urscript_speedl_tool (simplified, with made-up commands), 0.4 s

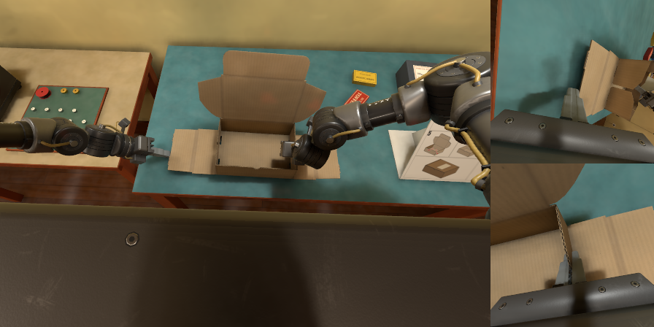R 161 718 370, -3 87 49, 100 6 -5, 2. L -269 721 352, 64 75 18, 77 -64 -4, 0. Base. Camera 746, 0 92 40, 100 0 0

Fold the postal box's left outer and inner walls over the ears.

right: speedl(in_tool([0.000, 0.000, 0.000, 0.00, 0.00, 0.00]), a=5)
right: rq_move(254)
left: speedl(in_tool([0.020, 0.168, -0.047, 0.00, 0.00, 0.00]), a=5)
left: rq_move(255)
set_base([0.000, 0.000, 0.000])
